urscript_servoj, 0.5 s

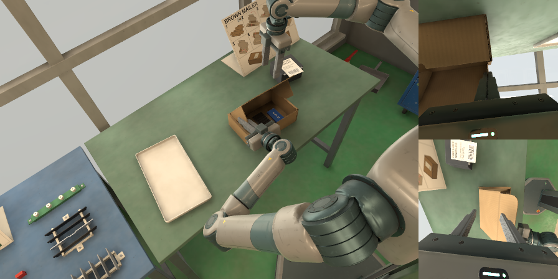R joints 91 22 -80 84 89 -98 -20, 673 -79 1124, 3 4 -100, -99 12 -3, 70. L joints 32 26 -69 120 -32 -84 74, 637 86 967, 96 3 -26, -3 100 -2, 2. Torso joints 791. Base. Camera 21 477 1869, 55 -21 -81, -51 -85 -13
servoj([1.5957, 0.3800, -1.3937, 1.4744, 1.5621, -1.7075, -0.3537]) # right
rq_move(115) # right
servoj([0.5584, 0.4491, -1.1974, 2.1023, -0.5619, -1.4618, 1.2838]) # left
rq_move(251) # left
set_torso([0.791])
set_base([0.000, 0.000, 0.0000])

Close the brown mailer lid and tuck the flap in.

servoj([1.6042, 0.2131, -1.4022, 1.3809, 1.5637, -1.7454, -0.4099]) # right
servoj([0.5579, 0.4494, -1.1957, 2.1001, -0.5606, -1.4596, 1.2885]) # left
rq_move(253) # left
